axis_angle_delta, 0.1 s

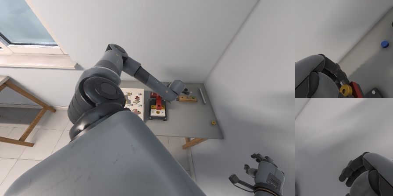R 468 -237 1005, 48 0 -88, 88 0 48, 36, tips 17 20 123, 26 73 125, 6 73 124, -13 40 66. L 508 324 926, -15 12 -98, -64 -77 0, 19, tips 21 -31 123, 25 -67 124, 6 -64 124, -13 -40 64. Base. Head 50 55. Camera 96 54 1537, 37 44 -82, 77 -64 0

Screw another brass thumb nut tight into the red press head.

right position: 0.0 0.1 0.0; rotation: -0.70 0.68 -0.23 0.1; thumb: 0.0 0.0 0.0; index: 0.0 0.0 0.0; middle: 0.0 0.0 0.0; ring: 0.0 0.0 0.0
left position: 0.1 0.2 0.1; rotation: -0.01 -0.02 -1.00 24.0; gripper: 0.4; thumb: -0.3 -2.0 -0.7; index: -0.1 1.3 -0.3; middle: 0.0 0.9 -0.4; ring: 0.0 0.0 -0.2
base: 0.0 0.0 0.0
